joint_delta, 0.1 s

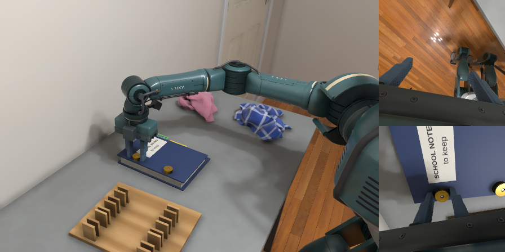R joints 86 40 -85 64 -94 90 141, 583 -315 47, 0 0 -100, -89 46 0, 33. L joints 25 128 -1 115 133 -98 19, 273 390 295, 0 0 -100, 0 -100 0, 110. Torso joints 253. Base. Camera 531 490 645, -10 -85 -52, -99 8 7

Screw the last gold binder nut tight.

R500500499502501500232507 B500500500
